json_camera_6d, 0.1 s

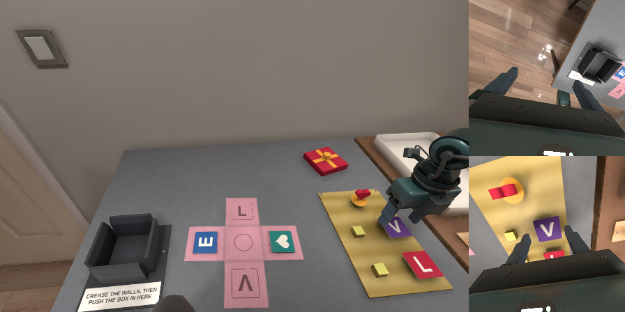R 387 147 519, -1 77 64, 99 -6 9, 68. L -449 85 315, 1 77 64, 97 -16 18, 110. Base. Camera 1303, 0 -76 -65
{"right": {"position": [0.387, 0.147, 0.519], "rotation": [-0.106, -0.636, 0.764, 0.994, -0.062, 0.086], "gripper": 0.068}, "left": {"position": [-0.449, 0.085, 0.315], "rotation": [-0.239, -0.622, 0.746, 0.971, -0.157, 0.180], "gripper": 0.110}, "base": [0.000, 0.000, 0.000]}

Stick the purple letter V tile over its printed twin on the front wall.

{"right": {"position": [0.390, 0.151, 0.523], "rotation": [-0.106, -0.636, 0.764, 0.994, -0.066, 0.083], "gripper": 0.068}, "left": {"position": [-0.449, 0.085, 0.316], "rotation": [-0.239, -0.621, 0.746, 0.971, -0.157, 0.180], "gripper": 0.110}, "base": [0.000, 0.000, 0.000]}
